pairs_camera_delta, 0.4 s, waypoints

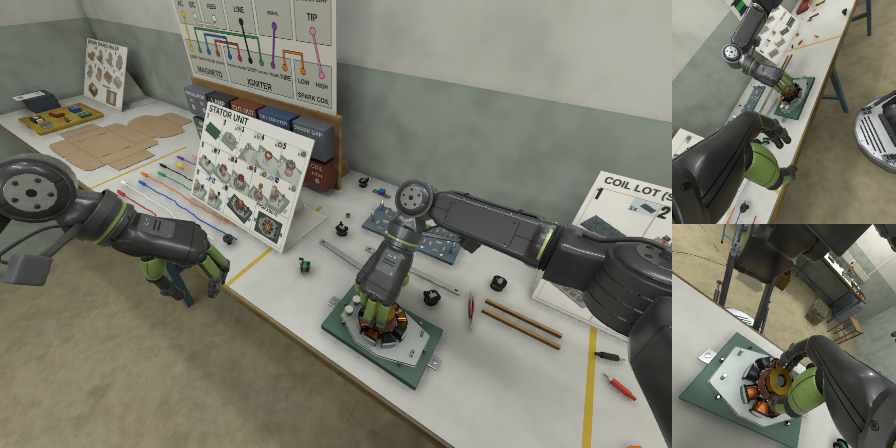R 91 168 572, -1 75 66, -58 53 -61, 41, tips 15 14 124, 24 69 125, 6 71 125, -10 40 66, -22 39 60. L -214 100 454, -1 75 66, -96 17 -20, 33, tips 15 -23 124, 24 -70 125, 6 -71 125, -10 -40 66, -22 -39 59. Base. Head 6 41. Camera 1381, 0 -75 -66

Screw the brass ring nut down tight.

R: position x=+0 y=-3 z=+1 rotation rx=+0.0 ry=+36.4 rz=+32.4 grip=-19 thumb thumb_x=+1 thumb_y=+16 thumb_z=-2 index index_x=-1 index_y=-6 index_z=-1 middle middle_x=+0 middle_y=-6 middle_z=-1 ring ring_x=+0 ring_y=+0 ring_z=-3 little little_x=+1 little_y=+1 little_z=-2 | L: position x=+0 y=+0 z=+0 rotation rx=+0.1 ry=+0.0 rz=+0.0 grip=-1 thumb thumb_x=+0 thumb_y=+0 thumb_z=+0 middle middle_x=+0 middle_y=-1 middle_z=+0 ring ring_x=+0 ring_y=+0 ring_z=-1 little little_x=+0 little_y=+0 little_z=-1 | base forward=+0 left=+0 turn_left=+0.0 | head pan=+0.1 tilt=+0.0
